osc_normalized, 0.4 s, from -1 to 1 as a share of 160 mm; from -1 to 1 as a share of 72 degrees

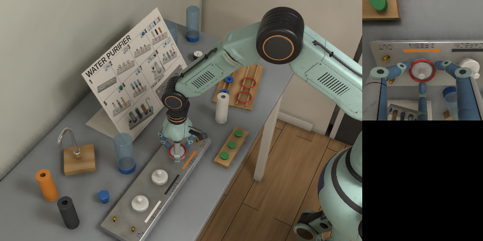R 525 145 64, -1 0 -100, 52 86 0, 57, tips 0 -36 147, 32 18 147, -32 18 147. Base. Camera 83 899 1189, 33 -58 -75, -87 -49 0

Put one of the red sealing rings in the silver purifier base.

[0.010, -0.016, 0.000, 0.003, -0.006, 0.007, 0.41, 0.000, 0.000, 0.000, 0.000, 0.000, 0.000, 0.000, 0.000, 0.000, 0.000, 0.000, 0.000]
